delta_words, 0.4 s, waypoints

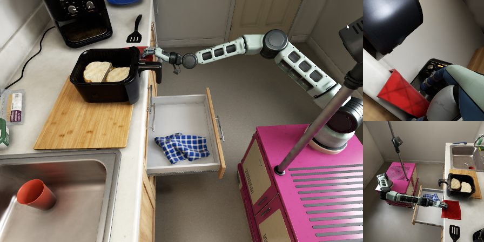R -179 638 911, -86 50 8, -49 -87 5, 49, tips 13 10 104, 18 71 105, 4 72 105, -10 76 102, -22 68 93. Camera 1543, 0 78 62, 100 1 0

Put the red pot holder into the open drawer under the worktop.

R right 4 up 5 away 1 tipaway 0 close 14t500506500i500492500m499492500r500492500l499507498
